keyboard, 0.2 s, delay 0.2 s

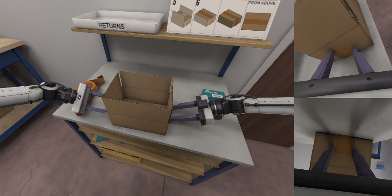R 119 441 326, -90 42 16, -17 0 -98, 56. L -176 441 375, 83 54 17, -15 51 -85, 56. Base. Head 3 46. Camera 1295, 0 72 70, 100 0 0

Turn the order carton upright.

R> d7 f1 s1 x1 L> a7 w2 x1
